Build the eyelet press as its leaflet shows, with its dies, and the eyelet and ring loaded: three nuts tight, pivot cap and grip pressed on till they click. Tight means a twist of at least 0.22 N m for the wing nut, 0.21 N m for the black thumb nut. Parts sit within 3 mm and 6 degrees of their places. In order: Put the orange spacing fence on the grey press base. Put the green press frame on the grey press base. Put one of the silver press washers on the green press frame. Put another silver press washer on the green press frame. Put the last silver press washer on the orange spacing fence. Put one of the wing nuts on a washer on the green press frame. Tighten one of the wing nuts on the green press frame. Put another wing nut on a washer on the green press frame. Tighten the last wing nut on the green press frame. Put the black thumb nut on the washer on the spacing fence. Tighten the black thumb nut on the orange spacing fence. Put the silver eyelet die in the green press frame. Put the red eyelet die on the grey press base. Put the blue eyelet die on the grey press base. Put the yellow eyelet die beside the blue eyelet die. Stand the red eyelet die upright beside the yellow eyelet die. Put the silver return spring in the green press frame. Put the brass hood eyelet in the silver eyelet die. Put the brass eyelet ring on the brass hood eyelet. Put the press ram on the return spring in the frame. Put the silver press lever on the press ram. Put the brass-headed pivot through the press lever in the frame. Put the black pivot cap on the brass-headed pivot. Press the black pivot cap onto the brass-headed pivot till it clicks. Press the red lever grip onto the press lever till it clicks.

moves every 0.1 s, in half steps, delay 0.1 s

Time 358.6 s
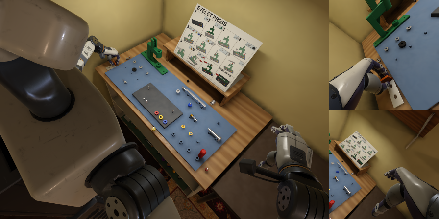C559 R577621289516594531543466584096t515488623i521606624m504606625r487607622l472604602e534622186 L420734479500600500417500444012t515467625i524441626m506440626r490460566l479461559e394664390

Lt500495500i500506500m500505500
Lt500499500i500502499m500505500
L500502500t500496498i499504498m500502498r500500499
Lt501490496i498506497m500503497r500500498l500499499
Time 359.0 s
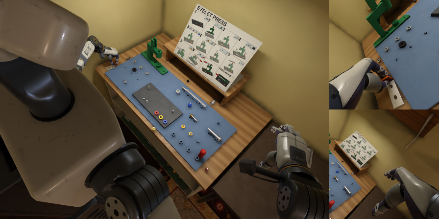C559 R577621289516594531543466584096t515488623i521606624m504606625r487607622l472604602e534622186 L420734479500600500417500444003t515464625i525446627m506446626r490460566l479461559e394664390

Lt502483494i499505497m500504497r500500497l501500497
L502488499t503482494i499504498m500505498r500500497l501499497
L502468499i499504498r500500497
L512446486t503484495m499506497r500500497l501500498
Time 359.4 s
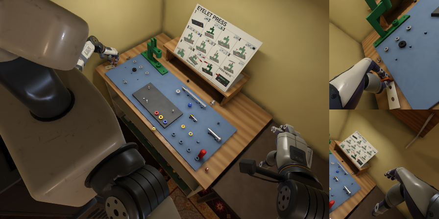C559 R577621289516594531543466584096t515488623i521606624m504606625r487607622l472604602e534622186 L420734479500600500417500444002t514464624i524450626m506446625r490460564l479461557e394664390

L527430462i499504498r500500497l500500498e473526451
L548432434
L560442416r500500497l500500498
L570454405
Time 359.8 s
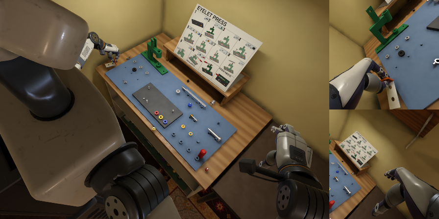C559 R577621289516594531543466584096t515488623i521606624m504606625r487607622l472604602e534622186 L425722472500600501417500444001t514464625i524450626m506446625r490460560l479460554e389668381

L574464399r500499497l500499498
L573474401498486501500e514538420
L571480402498462501500e539546403
L565482414499442498500e562546395
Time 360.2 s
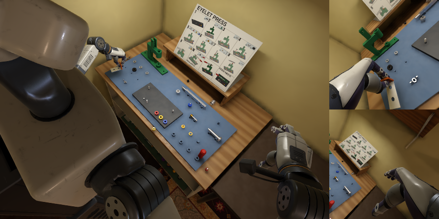C559 R577621289516594531543466584096t515488623i521606624m504606625r487607622l472604602e534622186 L439714453499600500419500441001t514464625i524450626m506446625r490459557l479460552e388675366

L557484424501430497500t504484495r499499499l500499499e563536402
L550488433500428500500e546522424
L546492439500428500500e532512443
L543492443500428500500m500505498r500498499e528508460
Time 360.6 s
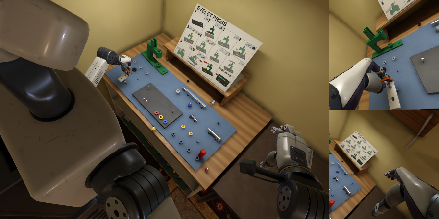C559 R577621289516594531543466584096t515488623i521606624m504606625r487607622l472604602e534622186 L451711438500600500451500413001t514464625i524450626m506446625r490459557l478459551e399682347

L541494443500426500500e532506473
L543498443501426502500e536506487
L544498444501428502500e541504500
L545504442501430502500e545502509
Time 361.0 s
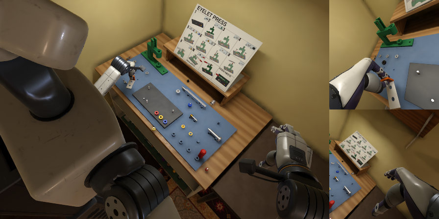C559 R577621289516594531543466584096t515488623i521606624m504606625r487607622l472604602e534622186 L459710426500600501499501400001t514464625i524450626m506446625r490457556l478458551e405684341

L547508441501428502500e551500517
L546518439501430502500e560500509
L545532442498436501500t505483494i499503498e571498494
L534542453498450501500e554498494
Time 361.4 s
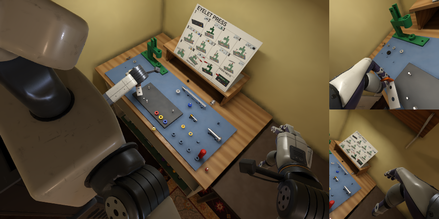C559 R577621289516594531543466584096t515488623i521606624m504606625r487607622l472604602e534622186 L469711415500600502546502411001t514464625i524450626m506446625r490457556l478458551e415684343

L521544472499468503500e529498503
L505534491501484502500
hold
hold
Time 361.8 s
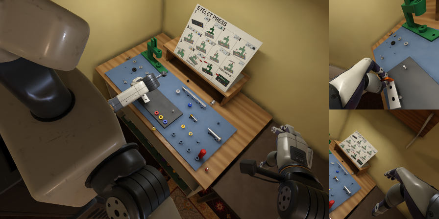C559 R577621289516594531543466584096t515488623i521606624m504606625r487607622l472604602e534622186 L473718408498600502566503425001t515464625i524449626m506446625r490457556l478458551e422684342

hold
hold
L500500500497494499500e503500507
L498500501497488499500e505498513
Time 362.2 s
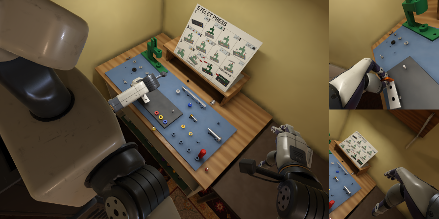C559 R577621289516594531543466584096t515488623i521606624m504606625r487607622l472604602e534622186 L473719408499600502567502426001t515464625i524449626m506446625r490457556l478458551e422684342

L497500503497484497500e507498517
L498502501497484497500
L498502501497484497500e510498509
L500500500497486499500
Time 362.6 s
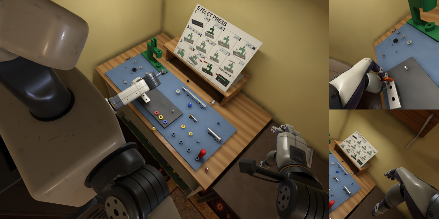C559 R577621289516594531543466584096t515488623i521606624m504606625r487607622l472604602e534622186 L473719408500600500574500432001t515464625i524449626m506446625r490457556l478458551e424683344

hold
L498500501500496500500
hold
hold
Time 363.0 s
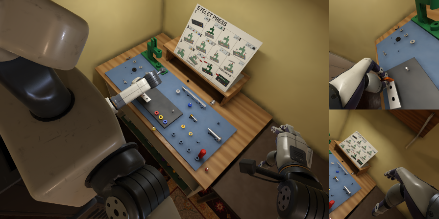C559 R577621289516594531543466584096t515488623i521606624m504606625r487607622l472604602e534622186 L473719408501600499578499437001t515464625i524449626m506446625r490457556l478458551e425683345

hold
L500506500
L500512500501500497500
L500514500
L500510500
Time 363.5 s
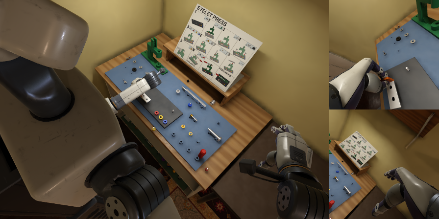C559 R577621289516594531543466584096t515488623i521606624m504606625r487607622l472604602e534622186 L473720408501600499578499438001t515464625i524449626m506446625r490457556l478458551e425683344

L500508500
L500508500
hold
hold
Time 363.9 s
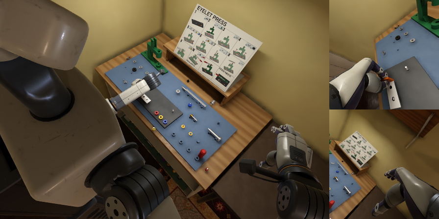C559 R577621289516594531543466584096t515488623i521606624m504606625r487607622l472604602e534622186 L473723408502600500578498438001t515464625i524449626m506446625r490457556l478458551e424683344

hold
L500506500
L500514500
L500518500
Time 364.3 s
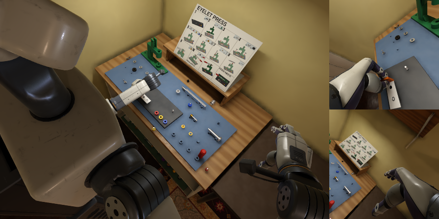C559 R577621289516594531543466584096t515488623i521606624m504606625r487607622l472604602e534622186 L473724409502600500578498438001t515464625i524449626m506446625r490457556l478458551e424683344

L500518500
L500516500
L500514500
hold
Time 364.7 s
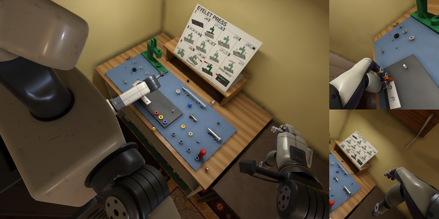C559 R577621289516594531543466584096t515488623i521606624m504606625r487607622l472604602e534622186 L473727409502600500578498438001t515464625i524449626m506446625r490457556l478458551e424683343

hold
hold
Lt503491498i500502500m500503499
Lt500501500i500499500m500501500
Lt500502500i500498501m500498500
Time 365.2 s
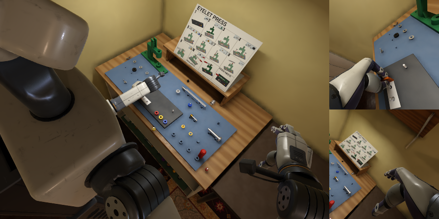C559 R577621289516594531543466584096t515488623i521606624m504606625r487607622l472604602e534622186 L473728409502600500578498438002t515464625i524448626m507446625r490457556l478458551e424683343

Lt500504500i500497501m500496500
Lt500509499i500487500m500489499r500501502l500501501
Lt500511500i500485500m500488500r500503503l501503503
Lt500506500m500492500r500501505l501502505
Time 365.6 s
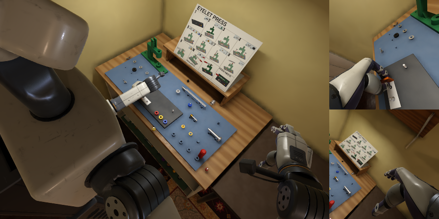C559 R577621289516594531543466584096t515488623i521606624m504606625r487607622l472604602e534622186 L473728409502600500578498438016t515471624i524441627m507438625r490458557l478459552e424683343

Lt500501500i500494499r500501503
Li500499499r500499505
Lr500501505l500500502
hold
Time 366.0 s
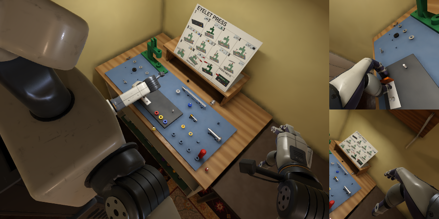C559 R577621289516594531543466584096t515488623i521606624m504606625r487607622l472604602e534622186 L473728409502600500578498438026t515474624i524432626m507433625r490459562l479461556e424683343

Lr500501503l500500502
L500492500
L500480500l501500502
L500464500500508500500
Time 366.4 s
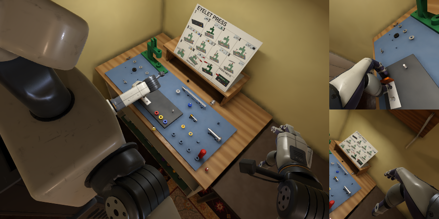C559 R577621289516594531543466584096t515488623i521606624m504606625r487607622l472604602e534622186 L473727409502600500578498438026t515474624i524432626m507433625r490460566l478461558e424683343

L500450500500524500500
L500442500500544500500e455504517
L497442499500558500500e439502526
L497444499500566500500e430498530
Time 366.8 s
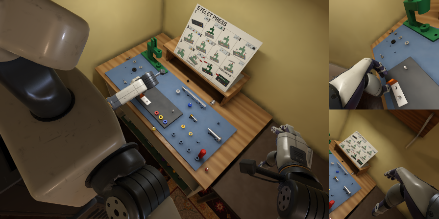C559 R577621289516594531543466584096t515488623i521606624m504606625r487607622l472604602e534622186 L473718409502600500568498427026t515474624i524432626m507433625r490460566l479461559e420684345

L500448500500568500500e431494532
L501448502500568500500e433492537
L500448500500568500500e435488541
R500500500 L500444500500566500500e440484543
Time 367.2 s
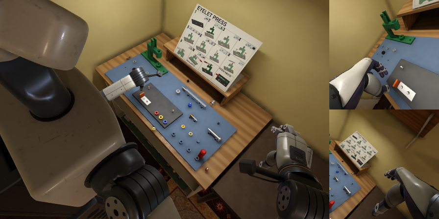C559 R577621289516594531543466584096t515488623i521606624m504606625r487607622l472604602e534622186 L473707409501600499529499404026t515474624i524432626m507433625r490460566l479461559e407683351

L500440500500562500500e448480546
L500450500499546498500
L500472500499524498500
hold
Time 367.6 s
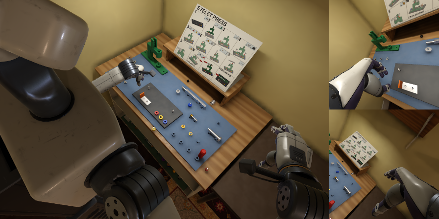C559 R577621289516594531543466584096t515488623i521606624m504606625r487607622l472604602e534622186 L473696408500600499488499401026t515474624i524432626m507433625r490460566l479461559e396680359

hold
B500501499
L500500500 B500507492
B500518478
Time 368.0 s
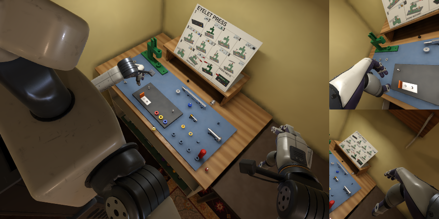C559 R577621289516594531543466584096t515488623i521606624m504606625r487607622l472604602e534622186 L473695408501600499485499401026t515474624i524432626m507433625r490460566l479461559e395679360

B500531461
B500543446
B498551437
B494556430
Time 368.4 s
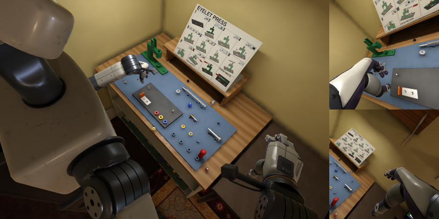C559 R567621282519594529553465578096t515488623i521606624m504606625r487607622l472604602e516622185 L479695414500600499473499404026t515474624i524432626m507433625r490460566l479461559e396679372

B491558428
B490556429
B488551435
B487542444
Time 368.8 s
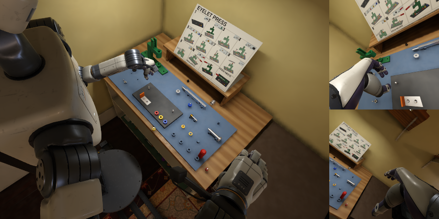C559 R545620273525594524567465565096t515488623i521606624m504606625r487607622l472604602e476622188 L485695419500600499454499411026t515474624i524432626m507433625r490460566l479461559e397679396

B488531457
B492519473
B497508489
hold
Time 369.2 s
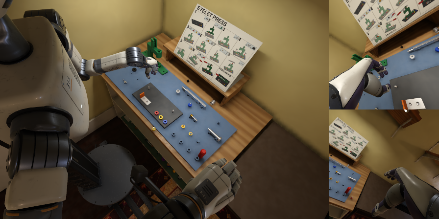C559 R531620268528594521574465557096t515488623i521606624m504606625r487607622l472604602e449622192 L488695420500600498444499417026t515474624i524432626m507433625r490460566l479461559e398679408

hold
hold
hold
hold
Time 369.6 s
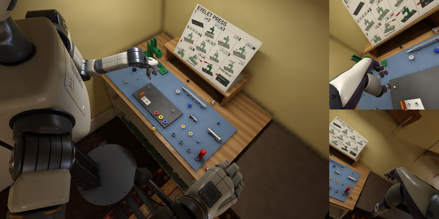C559 R532621267527594521574466557096t515488623i521606624m504606625r487607622l472604602e449622192 L489695419500600499444499417026t515474624i524432626m507433625r490460566l479461559e398679409

hold
hold
hold
hold
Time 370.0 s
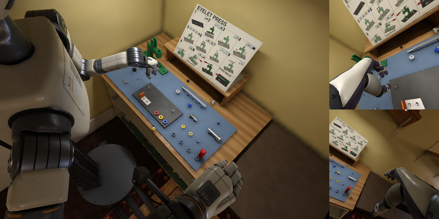C559 R532621268527594521574466558096t515488623i521606624m504606625r487607622l472604602e449622192 L488695420500600498444499417026t515474624i524432626m507433625r490460566l479461559e398679409

hold
hold
Lt500505501i499494501m499504497
Lt500517502i497481502m498517484
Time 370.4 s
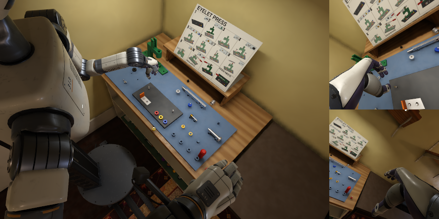C559 R532621268527594521574466558096t515488623i521606624m504606625r487607622l472604602e449622192 L488695420500600499444499417026t515474624i524432626m507433625r490460566l479461559e398679409

Lt500530501i494469500m499523467
Lt501532498i495471498m501518457
Lt500523496i494481496m501507470
Lt500511497m501500483
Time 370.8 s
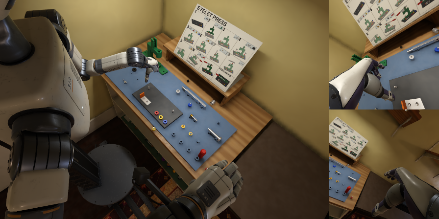C559 R532621267527594521574466558096t515488623i521606624m504606625r487607622l472604602e449622192 L488695420500600499444499417057t515501626i519402627m505456592r490460566l479461559e398679409

Lm500499493
hold
hold
L500490522500502500500t501488502i500506502
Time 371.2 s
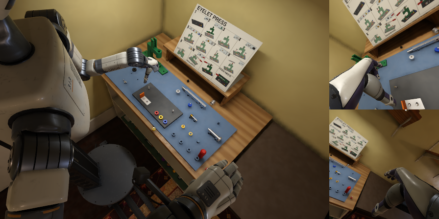C559 R532621268527594521574466558096t515488623i521606624m504606625r487607622l472604602e449622192 L488695420500600499444499417072t515512623i515395624m506456574r490460566l479461559e398679409

L500480546500504500500t501483502i500511502
L501468578500508500500t500485501i500512501
L500462598500510500500t500490500i500511500
L501456615502514499500t500490499i500509499
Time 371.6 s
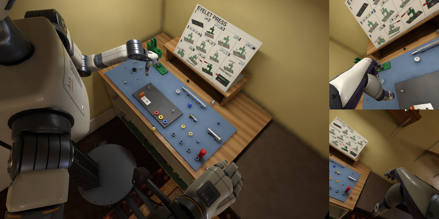C559 R532621267527594521574466557096t515488623i521606624m504606625r487607622l472604602e449622192 L488691430500600499441499419049t515496625i515407626m506456574r490460566l479461559e398678413

L501452621502516499500t500488500i500511500
L503452625502520499500t500495500i500512500
L501454626500520500500t500496500i500505500
L501460626500518500500t500498500i500505500e496450567
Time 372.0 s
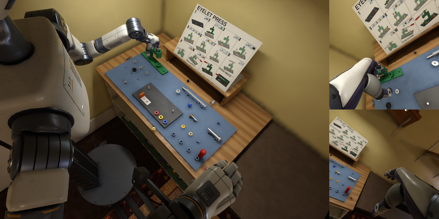C559 R532621267527594521574466557096t515488623i521606624m504606625r487607622l472604602e449622192 L488682454500600499432499427033t515486625i515421626m506456574r490460566l479461559e397670427

L501464626502518499500
L501474626502516499500t500501500i500501500
L501488615501512497500t500496499i500506499r500500499
L501512584501508497500t499500500i500501500
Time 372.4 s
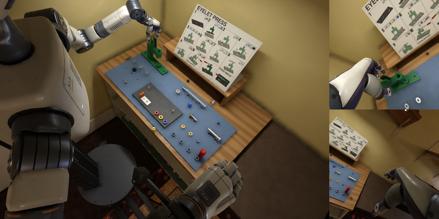C559 R532621268527594521574466557096t515488623i521606624m504606625r487607622l472604602e449622192 L488676479499600499424499435030t515485625i515423625m506456574r490460566l479461559e397661439

L500530550502506499500t500494499i500506499
L500526520t500500501i500498500
L500512504
Lt500502500
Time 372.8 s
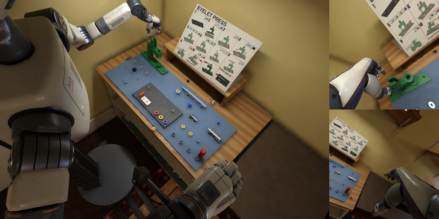C559 R532621268527594521574466558096t515488623i521606624m504606625r487607622l472604602e449622192 L488679488500600500422500438025t515481624i515426625m506456574r490460566l479461559e398658442

hold
hold
L501518497
L501534497
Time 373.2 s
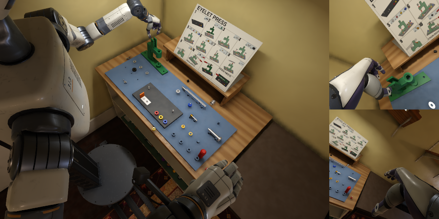C559 R532621267527594521574466557096t515488623i521606624m504606625r487607622l472604602e449622192 L488680488500600500422500438027t515483624i515424625m506456574r490460566l479461559e398658442

L501544497
L500542500500498500500
L500534500
L500526500
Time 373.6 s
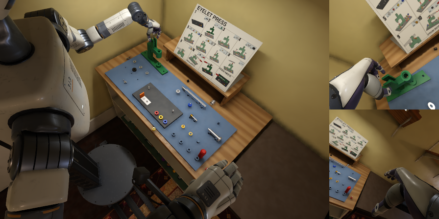C559 R532621268527594521574466558096t515488623i521606624m504606625r487607622l472604602e449622192 L488688488500600500422500437028t515483624i515424625m506456574r490460566l479461559e397660439

L500514500
hold
hold
Lt500495500i500504500
hold
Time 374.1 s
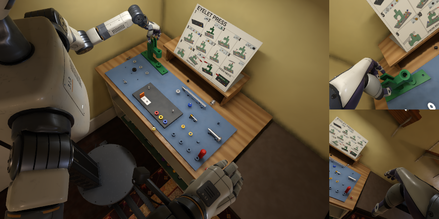C559 R532621268527594521574466558096t515488623i521606624m504606625r487607622l472604602e449622192 L488690488500600500422500437028t515483624i515424625m506456574r490460566l479461559e397661438

Lt500495500
Lt500496500i500504500
Lt500497500
Lt500497500i500503500
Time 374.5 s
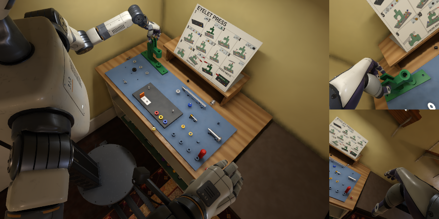C559 R532621268527594521574466558096t515488623i521606624m504606625r487607622l472604602e449622192 L488690488500600500422500437020t515477624i516428625m506456574r490460566l479461559e397661438

Lt500497500i500503500
Lt499497500i499503500
Lt499496500i499503500
Lt500496500i500504500
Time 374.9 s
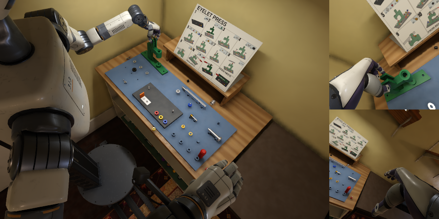C559 R532621268527594521574466558096t515488623i521606624m504606625r487607622l472604602e449622192 L488690488500600500422500437015t515474624i516432625m506456574r490460566l479461559e397661438

Lt500501500i500504500
Li500504500
Lt501492498i501506498
Lt501489498i501508498m500500498r500500498l500500498
Lt501491498i501506498
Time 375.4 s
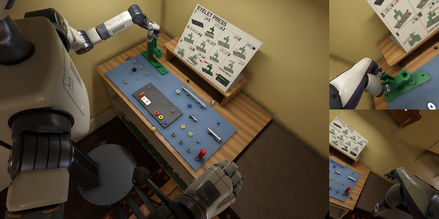C559 R532621268527594521574466558096t515488623i521606624m504606625r487607622l472604602e449622192 L489690488500600500422500437013t515473624i515435625m506456574r490460566l479461559e397661438

L499494498t501491498i501507498m500500497r500499498
L500486500t501491498i501508498r500499498l500499499
L501478497t501490498i501510498m500500498l500499499
L502468495t500489497i501511497
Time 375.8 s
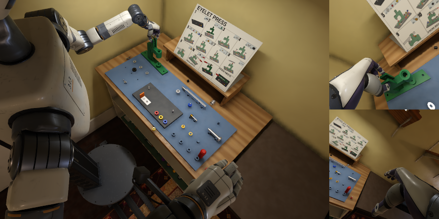C559 R532621268527594521574466558096t515488623i521606624m504606625r487607622l472604602e449622192 L488690488500600500422500437010t515471624i516435625m506456571r490459563l479461557e397661439

L503458488t501487496i502512496m500500499r500500499l500500499
L503454481502504499500t501485496i502514496m500500499
L502456475500522500500i502514496r500500499
L503458472498544501500t500495499i500504499m500500499r500500499l501500499
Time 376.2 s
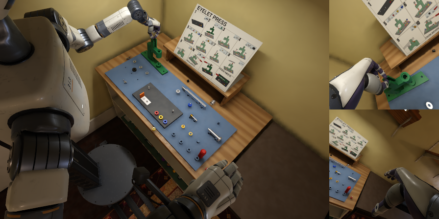C559 R532621267527594521574466557096t515488623i521606624m504606625r487607622l472604602e449622192 L489682485500600501421501439000t516460621i517446622m506456569r490459562l478460556e397660440

L507466465498558501500t499506503i498494503m500500505r500501504l501501504
L506476454500560500500t499505503i499495503
L506482447500558500500t499503503
L504488464498538501500t500498501i500502501l500500501
